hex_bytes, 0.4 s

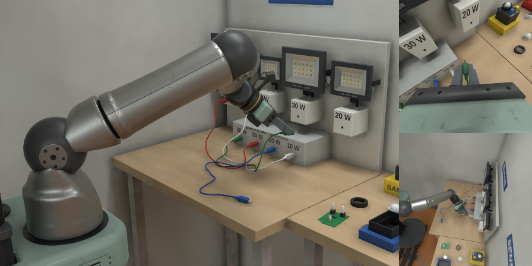R 229 437 1370, 74 66 15, 14 6 -99, 13. Base. Camera 573, -1 30 95, 100 4 0

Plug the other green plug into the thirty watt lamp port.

8584E8837BB07DE52DFFF800800800
